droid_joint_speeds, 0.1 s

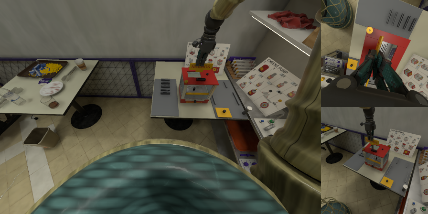R joints 147 2 -2 99 0 -48 89, 766 -248 366, 0 1 -100, 100 -2 0, 3. Torso joints 678. Base. Camera 123 0 767, 58 1 -81, 1 -100 0

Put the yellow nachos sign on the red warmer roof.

[-0.05, 0.09, -0.09, 0.12, -0.03, 0.18, -0.10, 1.00, 0.001, 0.000, 0.000, 0.00]
